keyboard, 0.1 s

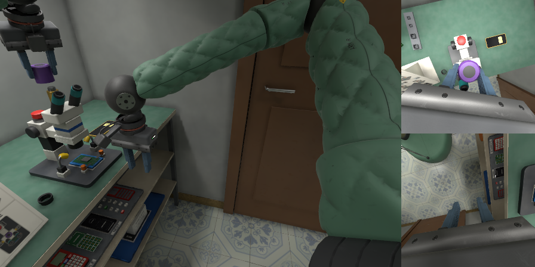R -170 361 416, -1 100 0, -96 -1 27, 40. L -435 131 542, -27 94 23, 66 1 75, 43. Base. Camera 1292, 0 52 85, 100 0 0

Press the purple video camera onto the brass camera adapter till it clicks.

L> f5 w1 e1 x10
